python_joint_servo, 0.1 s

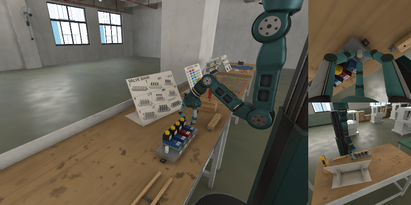R joints 20 -14 136 14 -85 163, 331 -61 74, -1 2 -100, -100 -1 1, 28, tips 0 -23 152, 19 11 152, -20 12 152. Torso joints 749. Base. Camera 259 717 493, 31 -87 -38, -94 -34 1
arm.servo_j([0.354, -0.236, 2.375, 0.248, -1.488, 2.843])
arm.gripper.move(0.028)
arm.move_thumb(0.000, -0.023, 0.152)
arm.move_index(0.019, 0.011, 0.152)
arm.move_middle(-0.020, 0.012, 0.152)
torso.move(0.749)
base.move(0.000, 0.000, 0.000)

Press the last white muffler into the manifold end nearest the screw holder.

arm.servo_j([0.331, -0.118, 2.474, 0.256, -1.700, 2.888])
arm.gripper.move(0.058)
arm.move_thumb(0.000, -0.039, 0.152)
arm.move_index(0.033, 0.019, 0.152)
arm.move_middle(-0.033, 0.020, 0.152)
